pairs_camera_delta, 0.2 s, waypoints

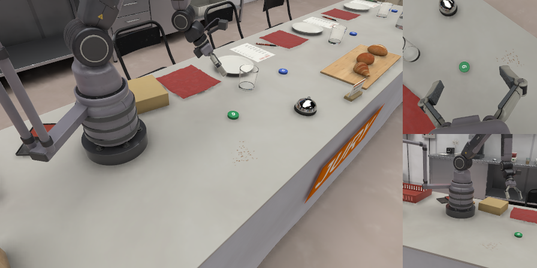R 69 -209 824, 60 65 47, 10 52 -85, 92. Camera 590, 1 -75 -66

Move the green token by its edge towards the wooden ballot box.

grip=-27
